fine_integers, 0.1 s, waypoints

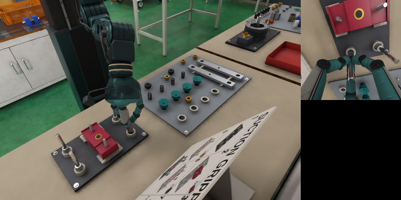R 462 -137 928, 0 0 -100, -73 68 0, 4, tips 0 -11 152, 9 5 152, -8 5 152. Base. Camera 818 -337 1350, -59 48 -66, 67 74 -6
46163,-13726,92784,12504,-28783,-60,411,0,-1073,15183,939,542,15196,-823,475,15229,0,0,0

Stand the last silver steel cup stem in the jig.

46177,-13700,91594,12521,-28839,55,0,0,111,14580,-637,-444,14204,762,-416,14155,-17,0,10
